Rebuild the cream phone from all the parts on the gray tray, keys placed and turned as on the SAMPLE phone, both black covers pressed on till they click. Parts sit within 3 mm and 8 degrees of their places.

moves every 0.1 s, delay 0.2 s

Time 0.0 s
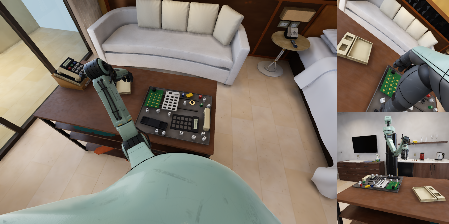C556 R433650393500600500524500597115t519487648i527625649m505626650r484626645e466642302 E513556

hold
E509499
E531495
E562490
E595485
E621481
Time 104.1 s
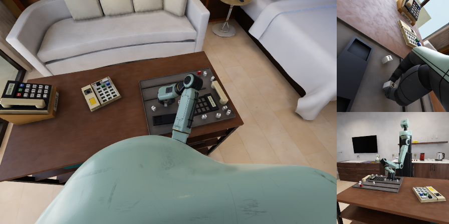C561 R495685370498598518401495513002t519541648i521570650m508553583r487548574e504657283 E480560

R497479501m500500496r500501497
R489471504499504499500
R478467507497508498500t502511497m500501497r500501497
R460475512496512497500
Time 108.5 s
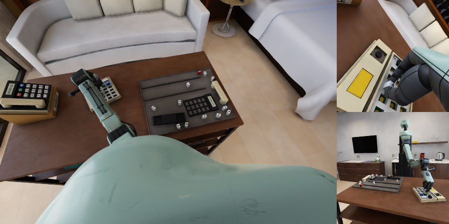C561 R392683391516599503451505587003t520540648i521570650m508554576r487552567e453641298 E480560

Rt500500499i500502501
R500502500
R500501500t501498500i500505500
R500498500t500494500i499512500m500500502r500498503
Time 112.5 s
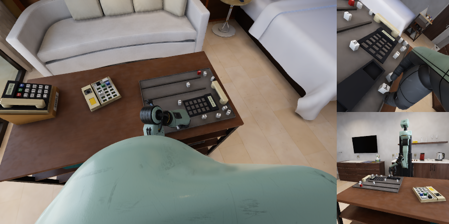C561 R512678332504600502594496534019t519529649i520583650m508552589r487548580e493665243 E480560

R502518502499500500500t500507500i501493500
R502517501t500510500i501490500
R501513501t500510500i501489500
R500507500t500504499i500497499r500500499
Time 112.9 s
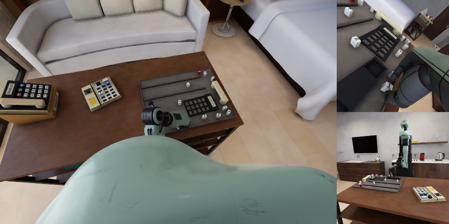C561 R513683332504600501594496534013t520534649i521579650m508552589r487548580e494665241 E480560

Rt500499500i500499500r500501500
Rt500503499i500496499
Rt500508498i501491498m500500497r500500498
Rt501513496i502487496m500500496r500500496
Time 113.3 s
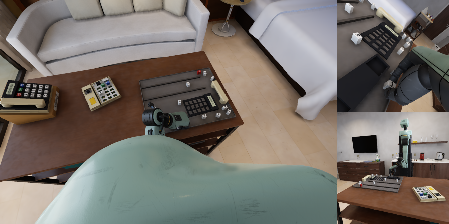C561 R513685332504600501594496534005t519539649i521573650m508552589r487549579e494665240 E480560

hold
Rm500500496r500500497
Rm500500496r500500497
R500498500m500500496r500500497
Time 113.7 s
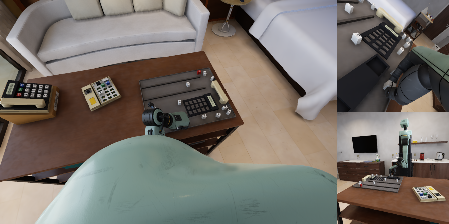C561 R513685332504600501594496534002t519541648i521571650m508552586r487549576e494665239 E480560

R500495501m500500496r500500497
R500487501t502511497m500500496r500501497
R500480503500499500500
R498473512500495500500m500500497r500501497
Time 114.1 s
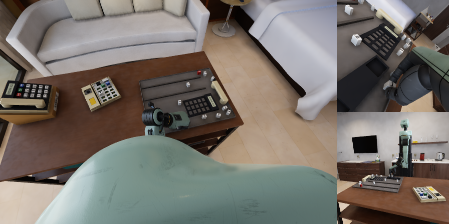C561 R513683332504600501594496534002t519541648i521571650m508553581r487549572e494665240 E480560

R495470524500491501500
R491474539500486502500m500501498r500501498
R487482551500481503500
R482490556500479503500
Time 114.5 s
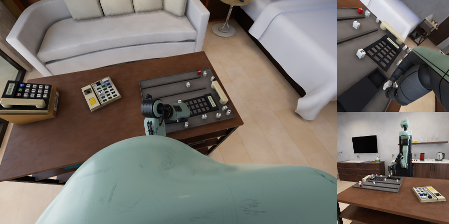C561 R511671340503600502590497543002t519541648i521571650m508553577r487550569e492665250 E480560

R478495556501478503500
R473498555501478504500
R469500553501478504500
R465501550500478504500
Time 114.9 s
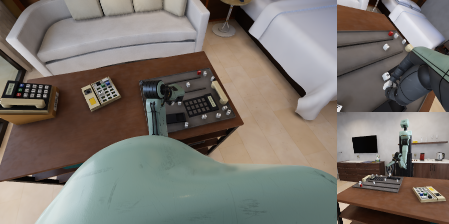C561 R503667365498600501572501570002t519541648i521571650m508554576r487551568e491662269 E480560

R462501548500479504500
R458501545500479504500r500501499
R454501541500479504500
R451500537500480504500
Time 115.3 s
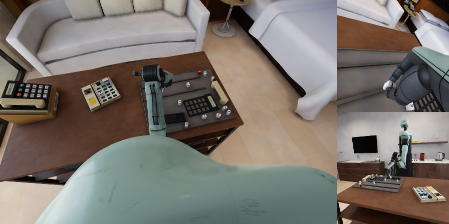C561 R487668387493600498545505589002t519541648i521571650m508554576r487551568e489657286 E480560

R448500533499481504500
R445501528498481504500
R442501524498481504500
R441501519498482504500
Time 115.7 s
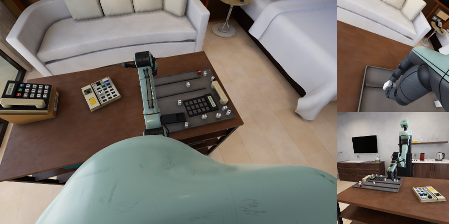C561 R465667403490599492515510598002t519541648i521571650m508554576r487552567e484649300 E480560

R439501513498483504500
R438501507498484503500
R437501502498485503500
R438501496497485503500
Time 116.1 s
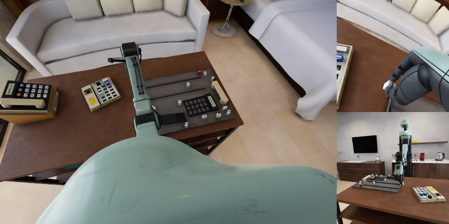C561 R439667411488598484487515598002t519541648i521571650m508554576r487552567e476639312 E480560

R438501491497486502500
R440501485497487502500
R442502480497488502500
R449506477497490502500
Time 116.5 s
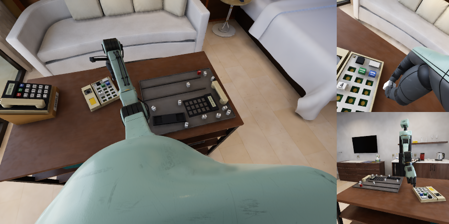C561 R412667409491597477465519592002t519541648i521571650m508554576r487552567e465629318 E480560

R458511477497492502500
R472519482498494501500
R484524489499497501500
R493523495499499501500
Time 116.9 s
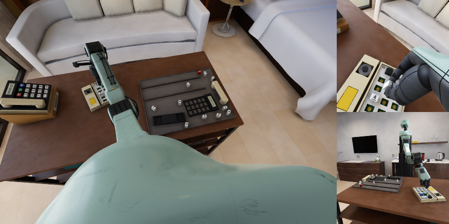C561 R391671400493595471452522585002t519541648i521571650m508554576r487552567e455624318 E480560

R499517499
R500509500
hold
hold
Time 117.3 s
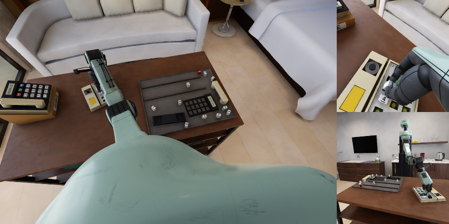C561 R389679398493595469450523583002t519541648i521571650m508554576r487552567e453624317 E480560

hold
R501502501501501500500
R501505502501502500500
R501506501
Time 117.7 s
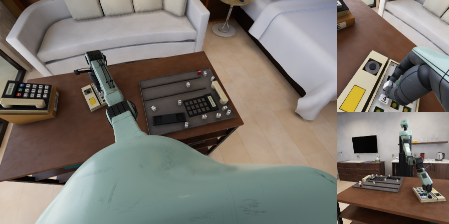C561 R389680398493595470450523584002t519541648i521571650m508554576r487552567e454624317 E480560

R501504501
R500503501
R500501501
R501500501501500500500
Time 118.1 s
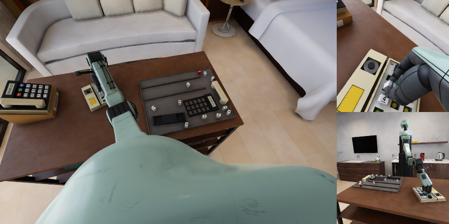C561 R389682399492595471452522585002t519541648i521571650m508554576r487552567e454625317 E480560

R501500502503500499500
R499501499506500497500
R498501496509499494500
R497503495512499492500
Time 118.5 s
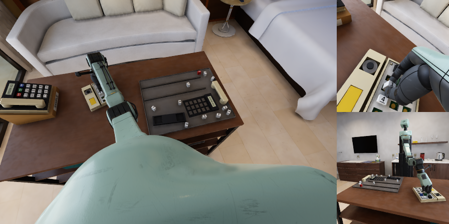C561 R389682399493596474452520585002t520541648i521570650m508554576r487552567e454625316 E480560

R496503495512499492500
R498501497507499495500
hold
hold
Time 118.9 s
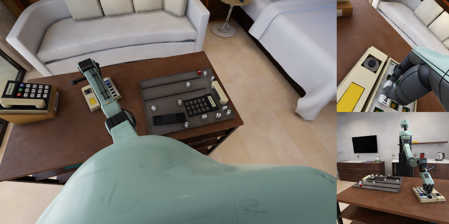C561 R388683398504599489452511587002t520541648i521571650m508554576r487552567e452632309 E480560

hold
R499501500t502509498i501492498
Rt500503499i500497499
R500501500t500499500i500501500
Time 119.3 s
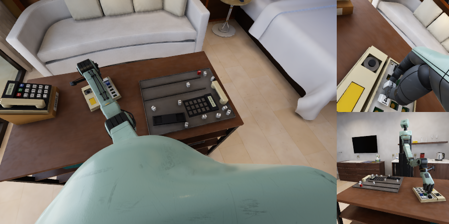C561 R388683398505599490452511587002t520541648i521571650m508554576r487552567e451632308 E480560

hold
R500500500i500501500
R500499500t500499500i500501500
R500496500t500497500i499503500
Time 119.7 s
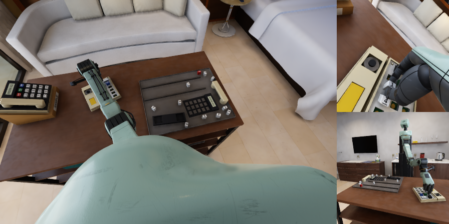C561 R388683398505599490452511587005t519539648i521572650m508554576r487552567e451632308 E480560

R500492500t500492500i499508500m500500502r500499503
R500487500t500488500i498511500m500497505r500499506
R500482500t500488500i499510500m500499508r500499506
R500479500t500493500m500500505r500499507
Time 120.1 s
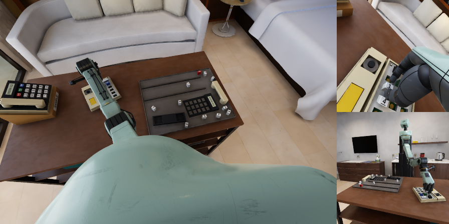C561 R388681398505599490452511587012t519535648i521578650m508553577r487551569e451632308 E480560

R502476500t500498500m500500503r500499506
R506469501500502500500m500500503r500498505
R512461503500504500500
R525457506500508501500m500500503
